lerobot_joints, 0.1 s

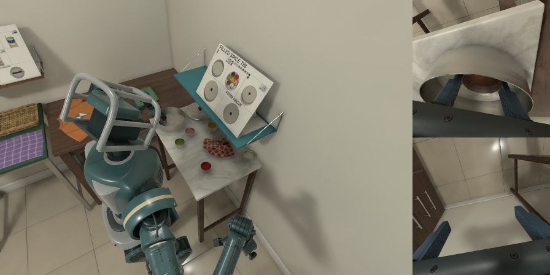R joints 89 102 -87 135 86 -83 33, 302 -388 204, 17 0 -99, 0 100 0, 110. L joints 59 95 -95 84 127 -38 -63, 360 570 44, 39 -21 -89, 49 87 0, 61. Torso joints 425. Base. Camera 46 -544 1084, 35 58 -74, 86 -51 1
{"right_j1.pos": 89.3, "right_j2.pos": 101.9, "right_j3.pos": -87.3, "right_j4.pos": 135.2, "right_j5.pos": 86.4, "right_j6.pos": -83.0, "right_j7.pos": 33.3, "right_grip.pos": 100, "left_j1.pos": 59.0, "left_j2.pos": 94.9, "left_j3.pos": -95.3, "left_j4.pos": 84.2, "left_j5.pos": 126.7, "left_j6.pos": -37.6, "left_j7.pos": -63.2, "left_grip.pos": 55, "t1.pos": 425.4, "forward.pos": 0.0, "left.pos": 0.0, "turn_left.pos": 0.0}

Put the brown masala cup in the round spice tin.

{"right_j1.pos": 89.3, "right_j2.pos": 101.8, "right_j3.pos": -87.2, "right_j4.pos": 135.2, "right_j5.pos": 86.4, "right_j6.pos": -83.1, "right_j7.pos": 33.4, "right_grip.pos": 100, "left_j1.pos": 58.8, "left_j2.pos": 94.7, "left_j3.pos": -95.6, "left_j4.pos": 83.7, "left_j5.pos": 127.1, "left_j6.pos": -37.5, "left_j7.pos": -64.1, "left_grip.pos": 51, "t1.pos": 425.3, "forward.pos": 0.0, "left.pos": 0.0, "turn_left.pos": 0.0}
